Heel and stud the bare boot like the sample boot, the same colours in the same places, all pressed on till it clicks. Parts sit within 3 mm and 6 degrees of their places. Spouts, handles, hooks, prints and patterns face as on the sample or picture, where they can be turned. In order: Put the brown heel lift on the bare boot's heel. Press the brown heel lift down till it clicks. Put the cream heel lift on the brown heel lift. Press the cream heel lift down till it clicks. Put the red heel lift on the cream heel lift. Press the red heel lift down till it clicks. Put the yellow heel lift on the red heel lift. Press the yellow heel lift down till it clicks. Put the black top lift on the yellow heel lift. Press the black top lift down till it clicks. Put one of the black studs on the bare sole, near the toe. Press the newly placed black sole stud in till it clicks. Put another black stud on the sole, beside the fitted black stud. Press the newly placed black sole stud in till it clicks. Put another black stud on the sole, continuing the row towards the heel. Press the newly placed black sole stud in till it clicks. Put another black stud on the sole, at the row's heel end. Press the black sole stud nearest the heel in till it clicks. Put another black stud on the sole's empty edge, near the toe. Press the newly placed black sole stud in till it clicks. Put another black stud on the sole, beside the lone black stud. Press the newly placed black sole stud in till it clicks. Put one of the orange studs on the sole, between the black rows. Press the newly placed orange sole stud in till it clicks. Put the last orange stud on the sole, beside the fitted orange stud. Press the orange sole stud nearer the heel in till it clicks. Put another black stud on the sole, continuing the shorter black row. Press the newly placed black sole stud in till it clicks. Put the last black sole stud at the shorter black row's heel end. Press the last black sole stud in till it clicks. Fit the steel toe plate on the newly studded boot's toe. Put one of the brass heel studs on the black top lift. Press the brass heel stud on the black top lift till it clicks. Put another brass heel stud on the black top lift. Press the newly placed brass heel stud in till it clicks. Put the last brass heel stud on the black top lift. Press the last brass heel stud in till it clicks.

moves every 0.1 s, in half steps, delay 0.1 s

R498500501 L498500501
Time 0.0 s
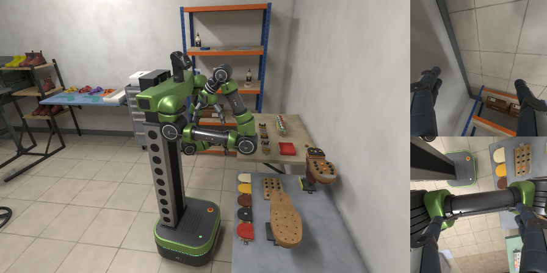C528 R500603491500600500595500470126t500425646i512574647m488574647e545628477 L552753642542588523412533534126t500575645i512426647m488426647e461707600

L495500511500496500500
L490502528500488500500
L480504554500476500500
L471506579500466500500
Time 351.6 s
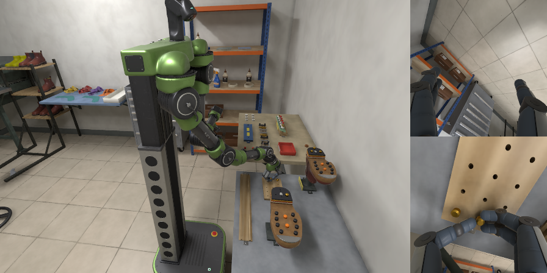C528 R597725520500600500405500470005t500488629i512511630m488510630e514638468 L506698632506588547421533449126t500575645i512426647m488426647e486652534

R498480496500504500500i500499500
R496460491500508500500
R491436471500518500500
R485420445500526500500
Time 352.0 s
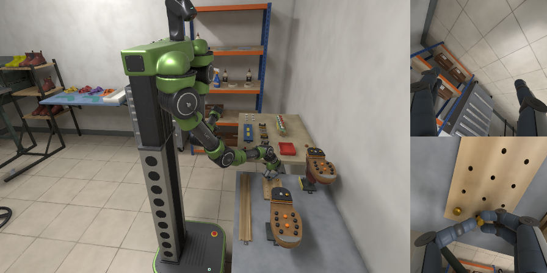C528 R597720519500600500403500474005t500488629i512511630m488510630e512640466 L506698632506588547421533449126t500575645i512426647m488426647e486652534

R479410419500534500500
R474404404500538500500
R473402396500542500500
R472402394500542500500
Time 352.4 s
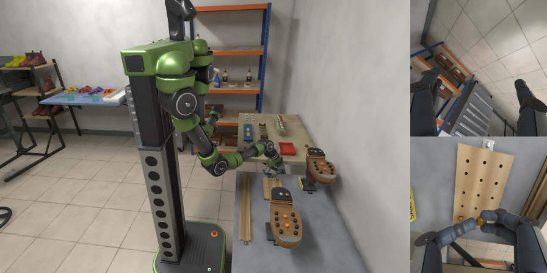C528 R593705505500600501400500494005t500488629i512511630m488510630e502647457 L506698632506588547421533449126t500575645i512426647m488426647e486652534

R473402391498544501500
R473404391498542501500
R473404391498542501500
R472404389498542501500
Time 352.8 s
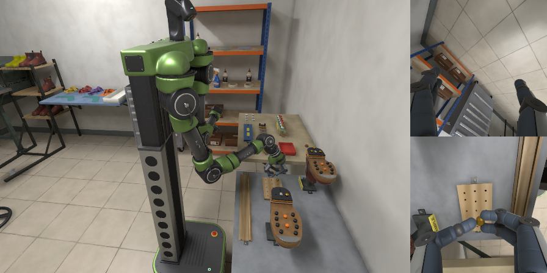C528 R589689487500600501402500518005t500488629i512511630m488510630e496650451 L506698632506588547421533449126t500575645i512426647m488426647e486652534

R472404389498542501500
R472404389498544501500
R472406389498544501500
R471408388498544501500
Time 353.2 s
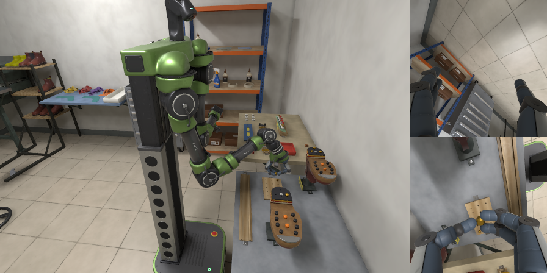C528 R585674469501600500409500542005t500488629i512511630m488510630e494651447 L506698632506588547421533449126t500575645i512426647m488426647e486652534

R472414385498542501500
R470426381498540501500
R471446383500538500500
R472468389501534502500
